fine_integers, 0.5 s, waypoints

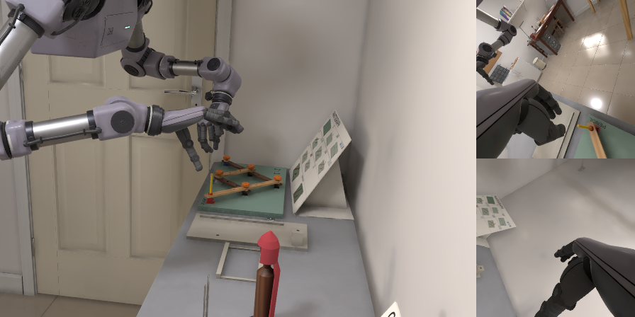R 351 -149 346, 70 8 -71, 60 48 64, 96, tips 15 -12 123, 26 105 124, 5 106 125, -16 106 122, -40 102 103. L 273 305 204, 20 -8 -98, 50 86 3, 18, tips 15 -30 124, 22 -63 126, 5 -64 126, -11 -40 66, -27 -37 59. Base. Camera 504 -1258 690, -9 95 -31, 99 11 6
35079,-14912,34583,12088,21213,5933,9600,1502,-1206,12306,2592,10545,12443,500,10637,12531,-1610,10622,12173,-3973,10205,10317,27256,30521,20359,7656,28235,-388,1794,1511,-3042,12411,2189,-6323,12570,500,-6351,12560,-1132,-4027,6620,-2702,-3746,5929,0,0,0

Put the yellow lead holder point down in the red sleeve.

done
